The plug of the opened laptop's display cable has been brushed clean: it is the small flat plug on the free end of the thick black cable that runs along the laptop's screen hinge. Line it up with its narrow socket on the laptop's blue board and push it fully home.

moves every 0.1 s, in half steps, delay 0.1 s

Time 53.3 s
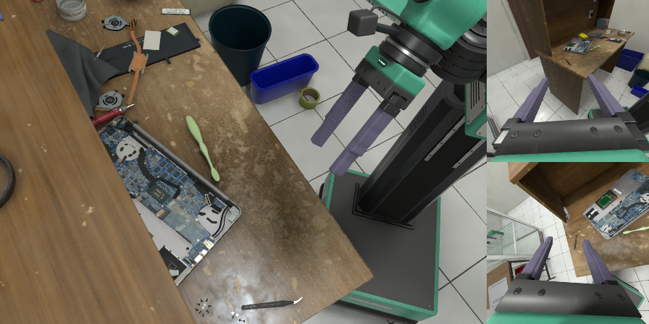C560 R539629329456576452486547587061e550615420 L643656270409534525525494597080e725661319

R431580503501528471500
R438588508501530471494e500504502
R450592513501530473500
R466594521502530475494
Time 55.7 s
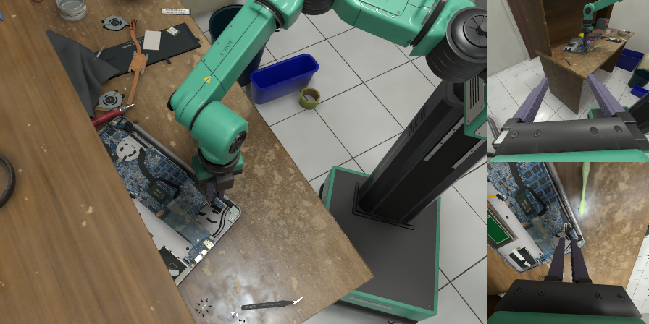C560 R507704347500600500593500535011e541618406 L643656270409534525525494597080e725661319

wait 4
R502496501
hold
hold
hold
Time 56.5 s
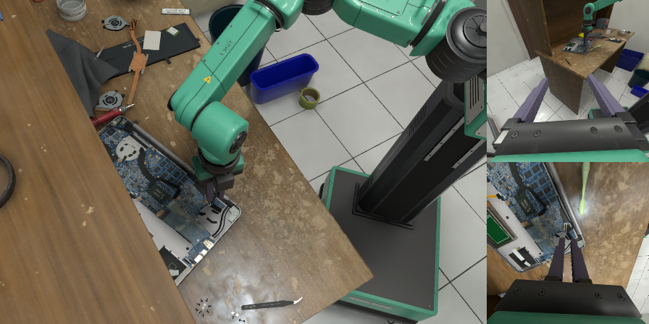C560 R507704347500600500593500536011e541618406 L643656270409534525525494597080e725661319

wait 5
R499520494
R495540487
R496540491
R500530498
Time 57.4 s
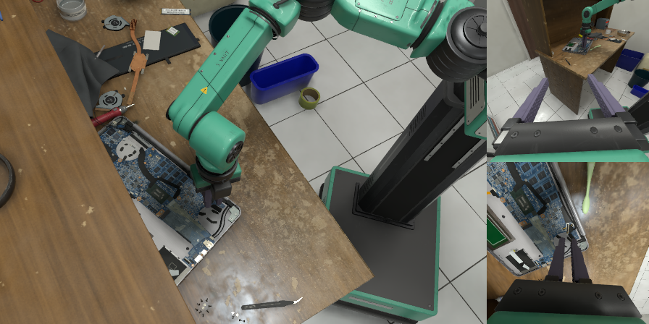C560 R506709345501600501593499536011e540620403 L643656270409534525525494597080e725661319

R502522501
R501516504
R501510504
R501506504
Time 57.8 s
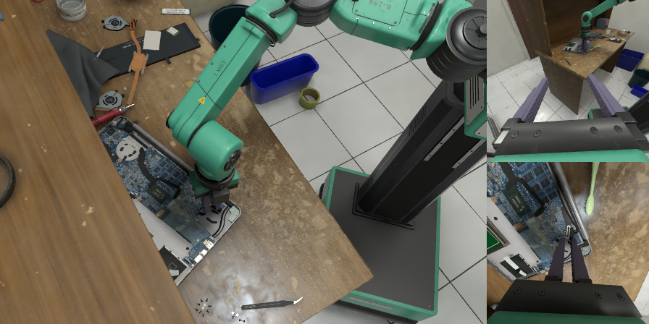C560 R506714346500600500593499536011e539621400 L643656270409534525525494597080e725661319

R501502504
R501500504
hold
hold
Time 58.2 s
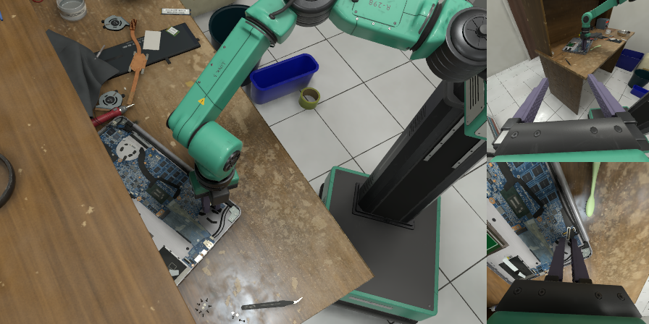C560 R506715346500600500593500536011e539621400 L643656270409534525525494597080e725661319

R500498500498498500496
hold
R502498501500500500496
R502498501500502502497
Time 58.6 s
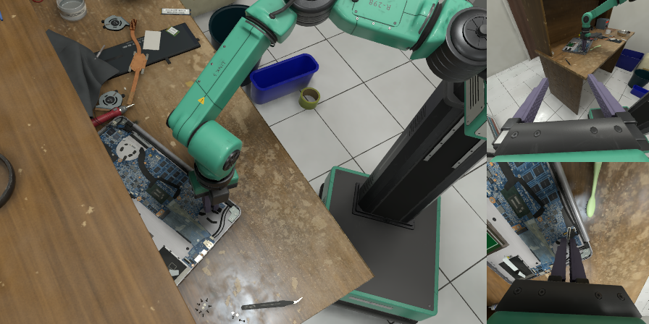C560 R506715346500600500593500536005e539621400 L643656270410534525525494597080e725661319

hold
R502498501500500500500
hold
hold
hold
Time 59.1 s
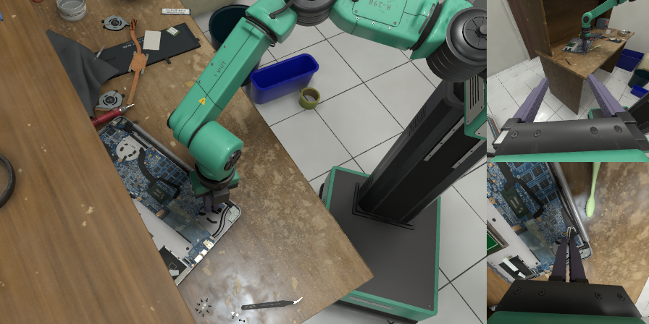C560 R506715346500600500593500536004e539621400 L643656270410534525525494597080e725661319

hold
R500494502
R502492501500498500500
R504492501500488500500
R505494503500478500500
R507496504500464500500
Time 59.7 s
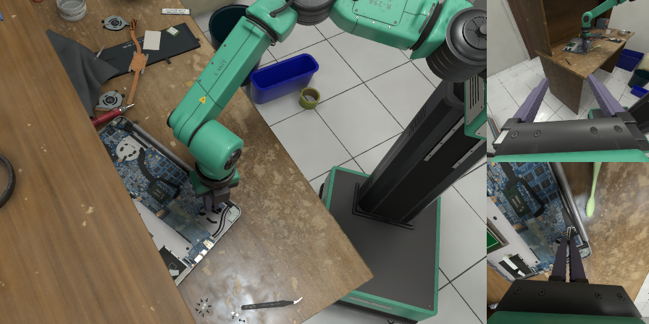C560 R506714346500600500592500539004e539620401 L643656270409534525525494597080e725661319

R507496504500452500500e501504506
R505496505500448500500
R508494506500448500500
R508496506500448500500
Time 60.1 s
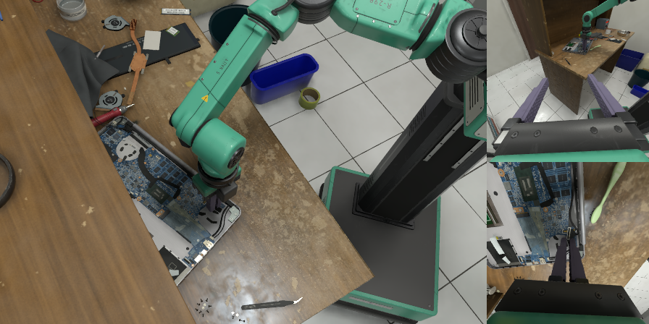C560 R507714347500600500574500567004e539621402 L643656270410534525525494597080e725662319

R506498507500448500500
R506498507500448500500
R504498507500448500500
R504498509500448500500
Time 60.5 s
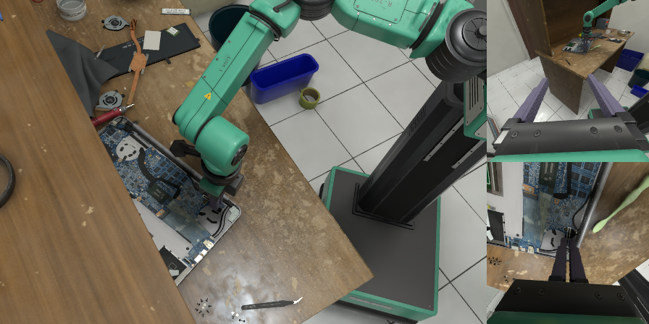C560 R508714348500600500543500591004e540620403 L643656270410534525525494597080e725662319

R504498509498448500500e503504512
R502498508498448500500
R500498508500448500500
R501500510500448500500
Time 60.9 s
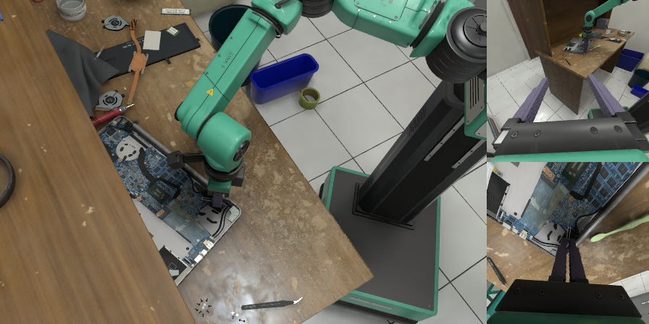C560 R509714350500600500499500600004e541620405 L643656270409534525525494597080e725661319

R500498508500448500500
R500498506500448500500
R500498506500448500500
R498498509500448500500
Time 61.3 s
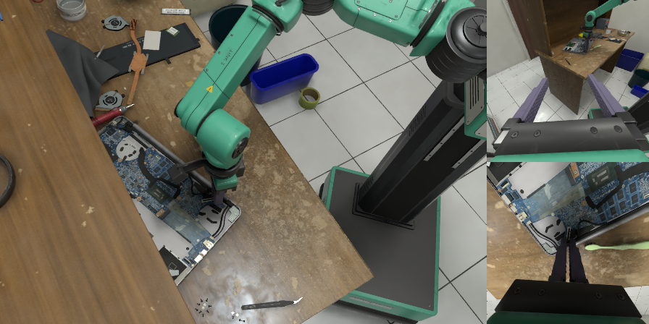C560 R508714351500600500460500592004e541619406 L643656270409534525525494597080e725661319

R498498507500450500500
R497498505500458500500e501504504
R499498504500470500500
R501498506
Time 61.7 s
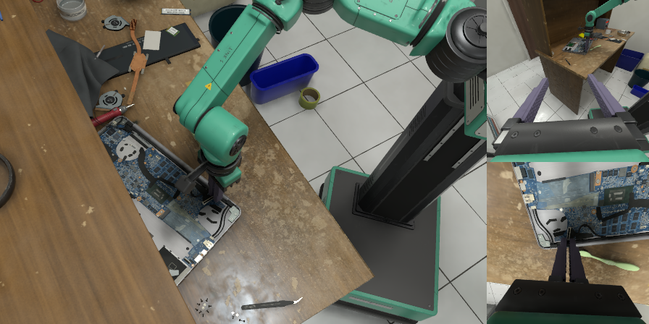C560 R508714352500600500432500573004e541620406 L643656270409534525525494597080e725661319

R507498511
R514498513
R519498518498502500500
R519498520500504500500
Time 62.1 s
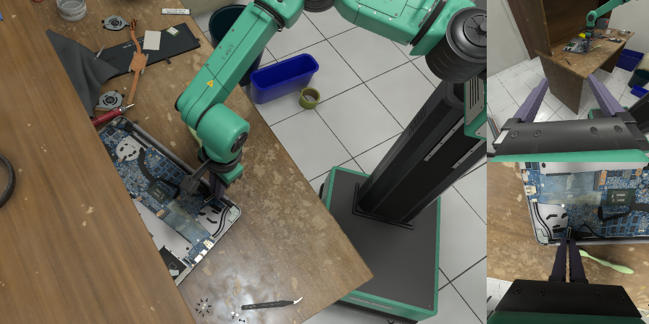C560 R509714354500600500430500571004e543619409 L643656270410534525525494597080e725661319

R519498518
R514500515500502500500
R509502512
R506502507
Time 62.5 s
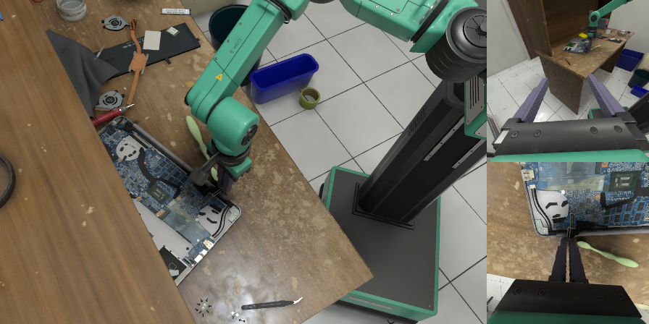C560 R513714358500600500431500572004e544617412 L643656270410534525525494597080e725661319

hold
R502500501
hold
hold
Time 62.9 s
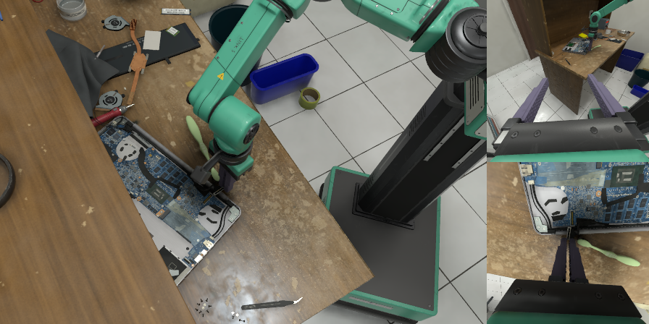C560 R513715358500600500431500573004e544617412 L643656270409534525525494597080e725661319

hold
hold
R500498500500500500515
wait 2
R502498501
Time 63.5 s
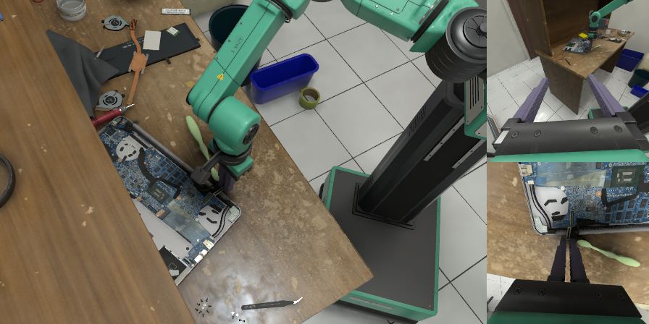C560 R513715358500600500431500572019e544617412 L643656270409534525525494597080e725661319

hold
hold
hold
hold
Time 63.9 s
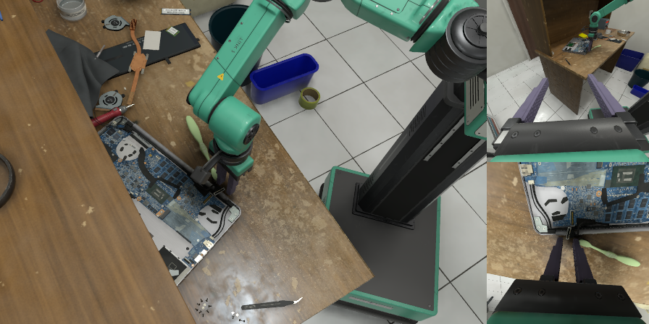C560 R513714358500600500431500572019e544617412 L643656270409534525525494597080e725661319

R500494502
R500488502
R502486501500506502500
R500488502506518507500
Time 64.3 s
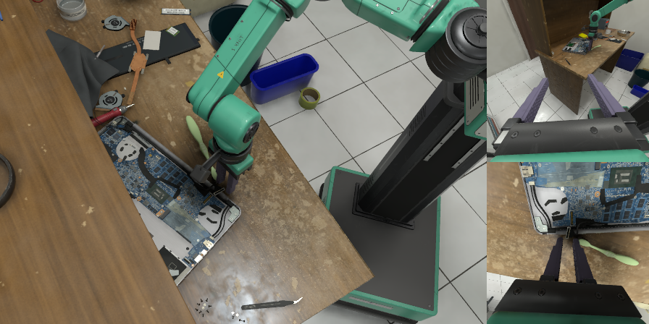C560 R513713358499600500432499574019e545617412 L643656270410534525525494597080e725661319

R498490500510532514503e497500495
R498490499513544519500e493502489
R498488499514550523500
R498490500513552526500
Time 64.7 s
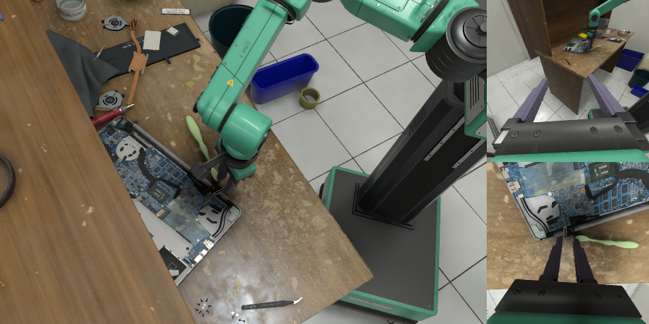C560 R512711358488599511459485590022e543617410 L643656270409534525525494597080e725661319

R496490501509552529500
R496490501508552531500
R496492499506552533504
R498494500505550534500
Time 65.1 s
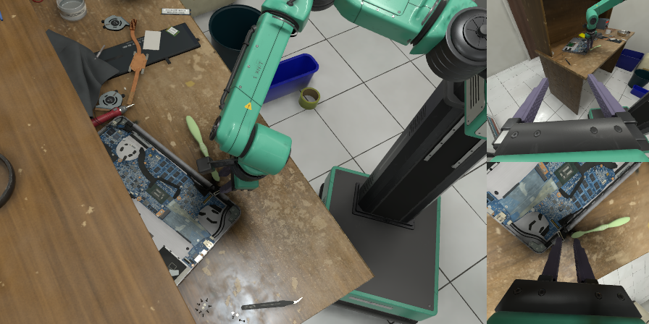C560 R511709358473593525501474597026e541618404 L643656270409534525525494597080e725661319

R498494500503548534500
R496494501501548537500
R496496501500548539503
R498498499496546542500
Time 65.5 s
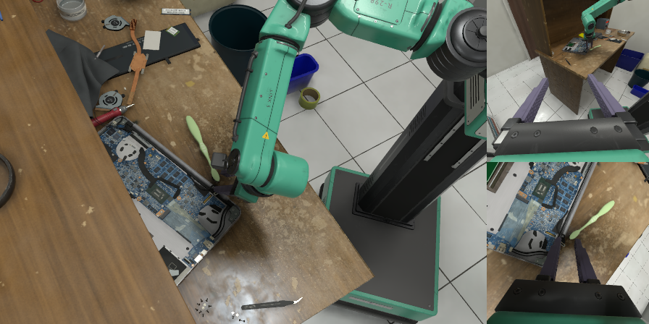C560 R510709358460583538541480589029e538621397 L643656270409534525525494597080e725661319

R498498500494542543500
R496500501495540545500
R496500501494536541500
R498500500494526533500
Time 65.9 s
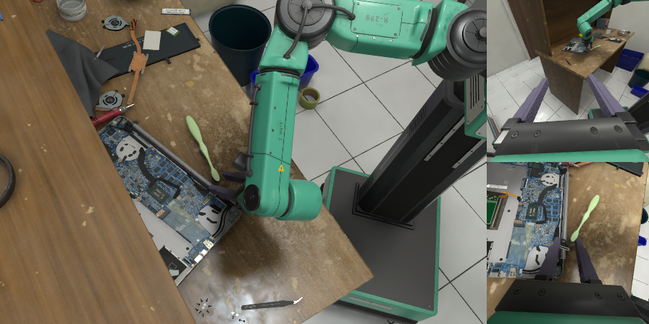C560 R509709357448570549569501572029e536625388 L643656270409534525525494597080e725661319

R500500500495516520503
hold
R503498503500502502500
hold
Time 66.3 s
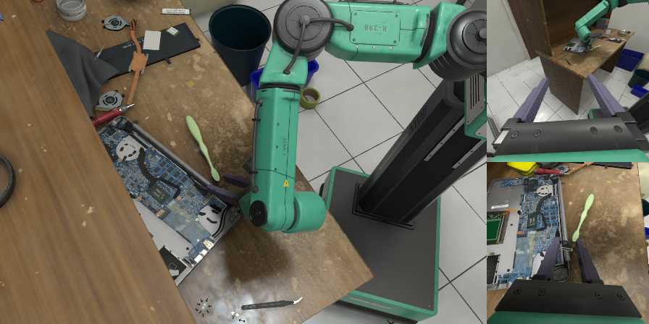C560 R509709357446567551574509567032e536626385 L643656270409534525525494597080e725661319

R500498502
hold
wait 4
R500508502493506504495
R499516502485512508500
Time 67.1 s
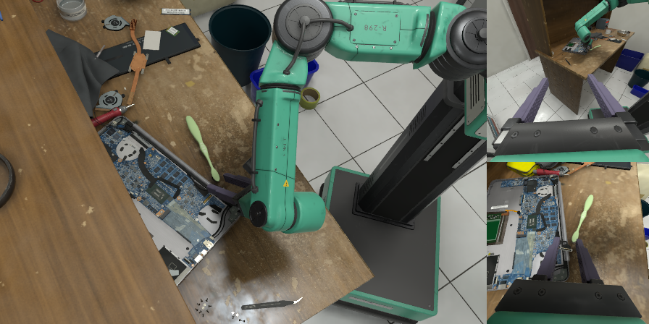C560 R509709357446566551574509567032e536626385 L643656270409534525525494597080e725661319

R499516502489510505497
R499510502
R500506500498500500500
R502504500
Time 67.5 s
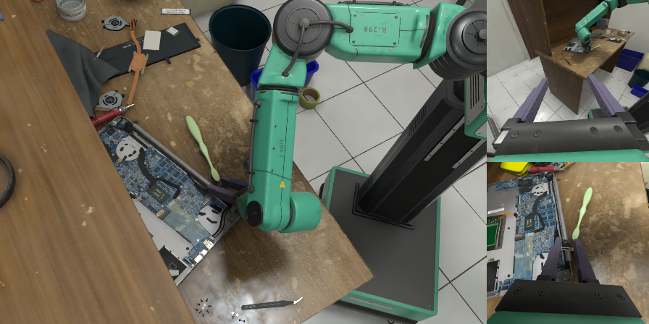C560 R508712358447568550578516561024e536627385 L643656270409534525525494597080e725661319

hold
hold
R500498502
R500498502500500500495
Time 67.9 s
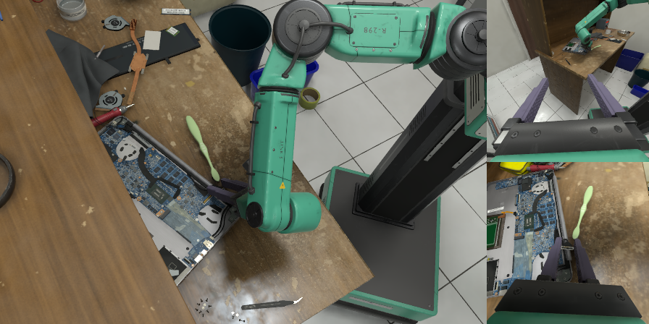C560 R508713358446568550577516561024e536627384 L643656270409534525525494597080e725661319

hold
hold
R502498501500500500495
hold
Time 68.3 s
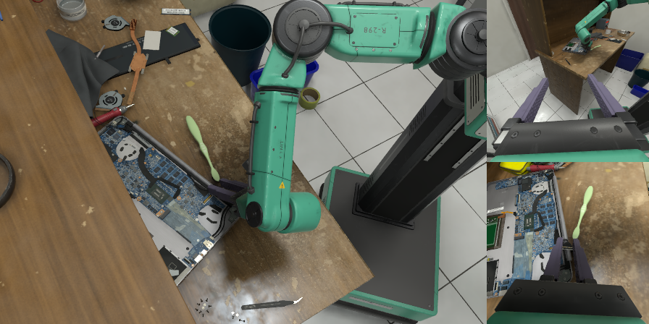C560 R508713358447568550577516561018e536627384 L643656270409534525525494597080e725661319

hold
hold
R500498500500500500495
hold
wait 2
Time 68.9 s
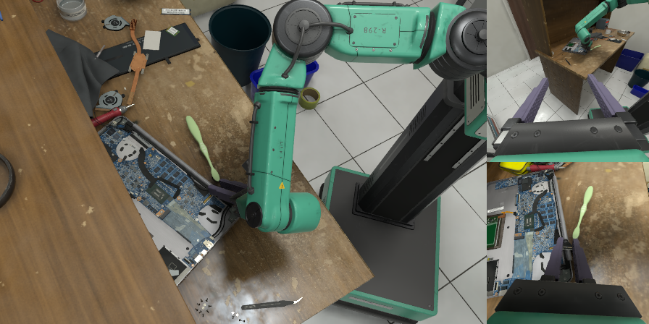C560 R508713357447568550578516561018e536627384 L643656270409534525525494597080e725661319

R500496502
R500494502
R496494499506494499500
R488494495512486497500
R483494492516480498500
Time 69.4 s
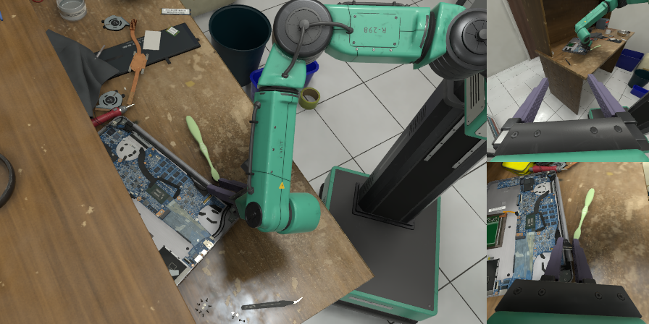C560 R507712357445567550575512566018e536627384 L643656270409534525525494597080e725661319

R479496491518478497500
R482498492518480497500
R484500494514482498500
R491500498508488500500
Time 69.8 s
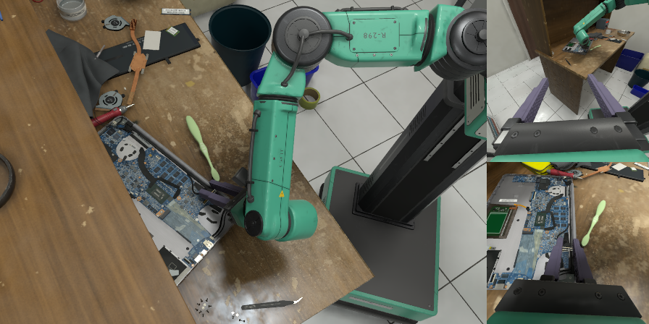C560 R502712355439562550564501577019e536629381 L643656270409534525525494597080e725661319

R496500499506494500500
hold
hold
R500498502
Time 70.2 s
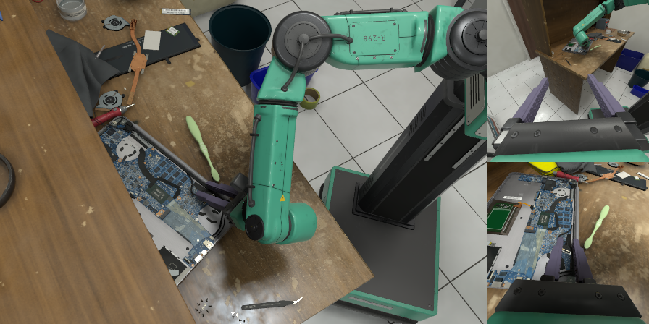C560 R502712354437560550562499579018e536629380 L643656270409534525525494597080e725661319

hold
hold
R500498502500500500496
hold
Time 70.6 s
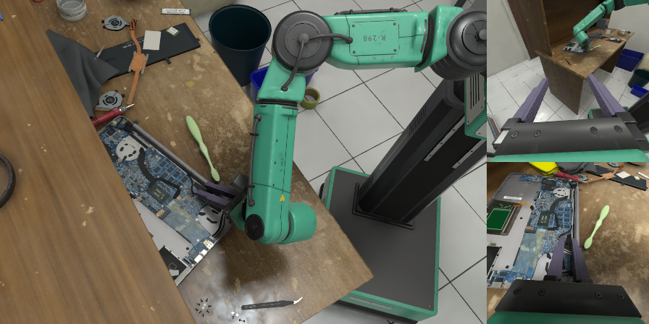C560 R502712355437560550562499579009e536629380 L643656270409534525525494597080e725661319

R500498502500500500497
R500498502500500500523
R502496500498506499500
R505494497493516496500
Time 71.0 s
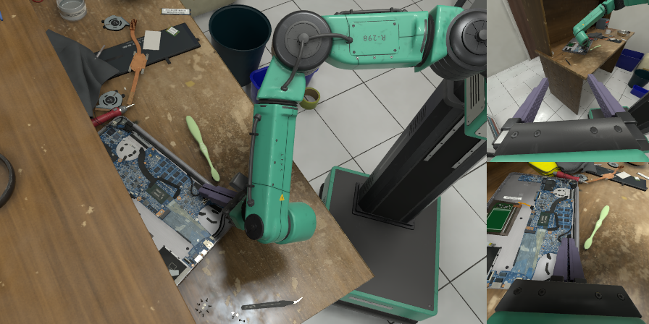C560 R501712355439561551563499577028e536629380 L643656270409534525525494597080e725661319

R507496494492520492500
R505496495492522492500
R505496495493516496500
R504498499
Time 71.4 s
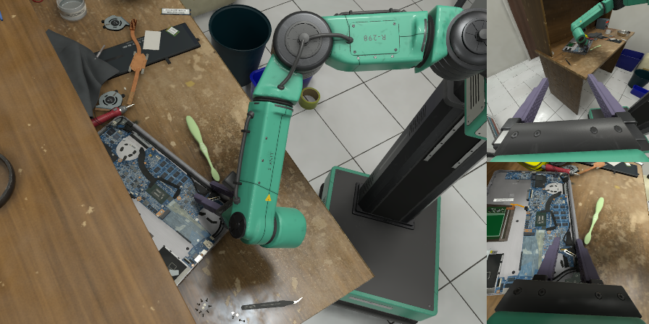C560 R502711353449566555573500568031e536629379 L643656270409534525525494597080e725661319

R502498501500502498500
hold
hold
R500498502500498500500
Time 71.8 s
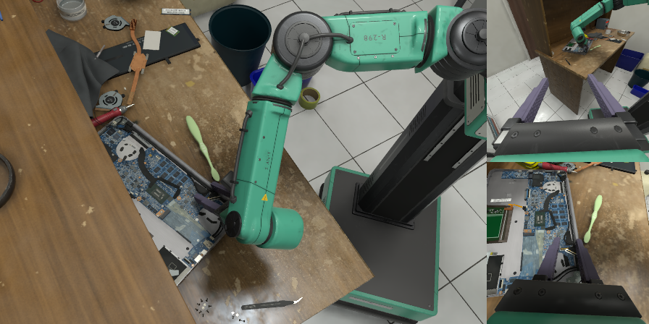C560 R503711353451567555574500567031e536629379 L643656270409534525525494597080e725661319

R500498500499492490500
R502496500498484478497
R501494498497474466500
R501494498495464456500
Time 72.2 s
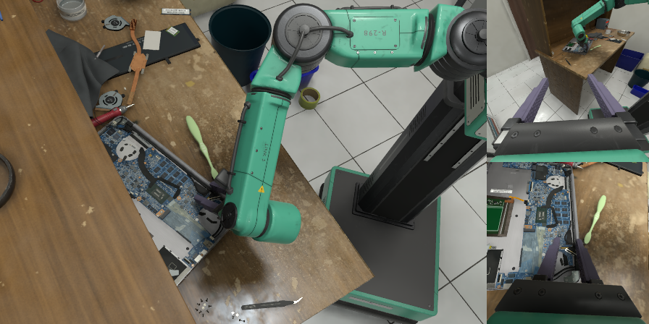C560 R503711353454573551568492573031e536628382 L643656270409534525525494597080e725661319

R501494498494460452500
R501494496493458454496
R501498496489454457500
R503500495485452458500
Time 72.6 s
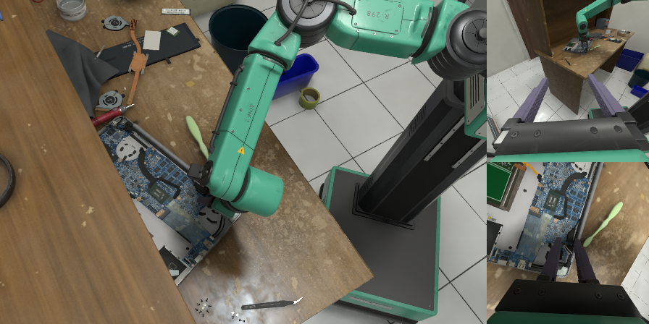C560 R502710351471590532531477592024e537621393 L643656270409534525525494597080e725661319

R503500495484452461500
R501502498482450463496
R501504498481448468500
R501504496478450471500
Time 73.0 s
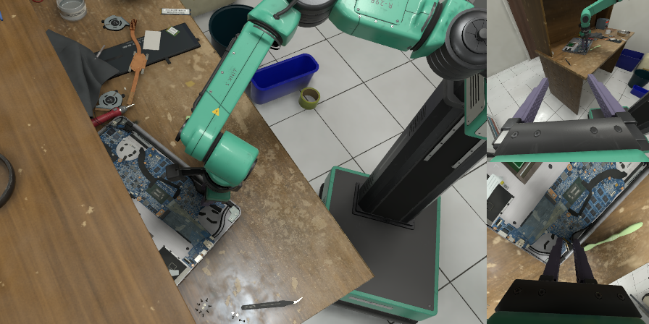C560 R503711350489599512489486598020e539618400 L643656270409534525525494597080e725661319

R501502496480460476500
R501502498486470485500
R502502500492484492500
hold
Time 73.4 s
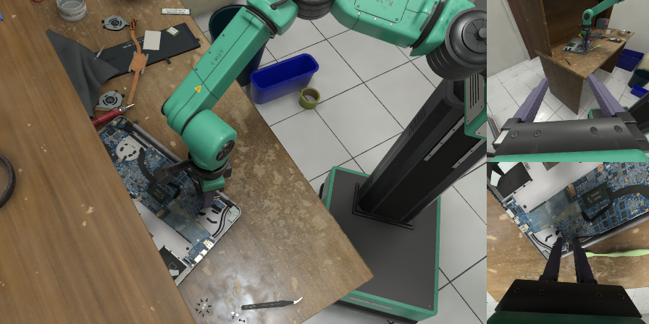C560 R502712349500600500466500594020e539618401 L643656270410534525525494597080e725661319

hold
hold
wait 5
R504500501500498500491
R504504501
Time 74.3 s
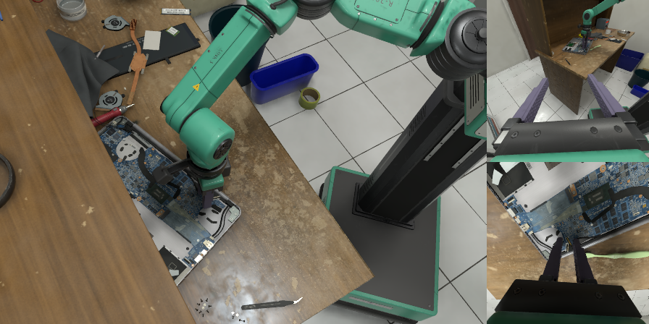C560 R502712349500600500466500594012e539618401 L643656270410534525525494597080e725661319

R504506501
R502508501
R502508501
R503506503
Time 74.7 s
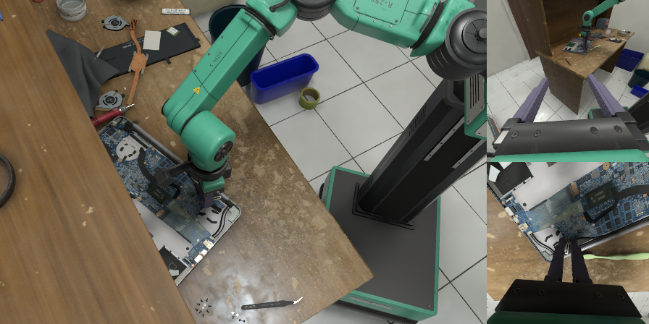C560 R503714349500600500466500594012e539619401 L643656270409534525525494597080e725661319

hold
R503502503
hold
R502500501
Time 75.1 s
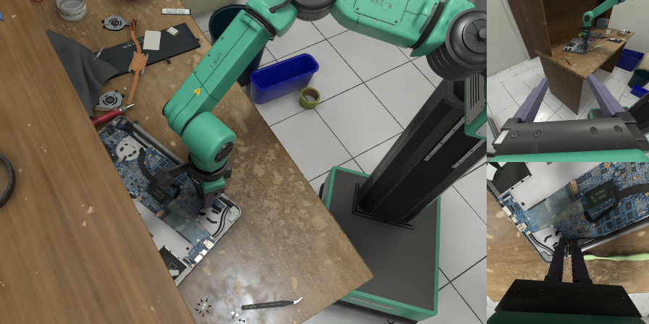C560 R503715349500600500466500594011e539619401 L643656270409534525525494597080e725661319

R502500501
R502500501500500500495
hold
hold
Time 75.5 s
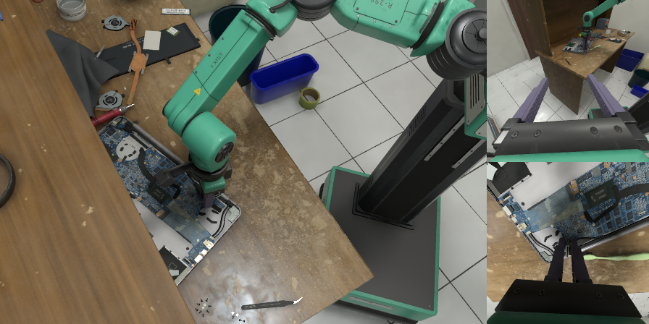C560 R503715350500600500466500594004e539619401 L643656270409534525525494597080e725661319

R502500500500500500497
hold
hold
hold
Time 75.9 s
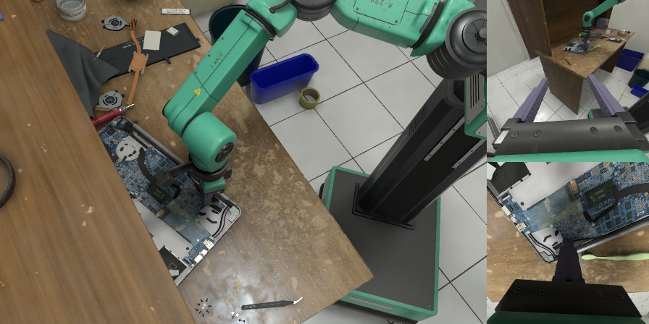C560 R503715350500600501466499594000e539619401 L643656270409534525525494597080e725661319

hold
R504496499
R504492499498502500520e502502508
R510488499498510500500e503504512
R521484501500518500500
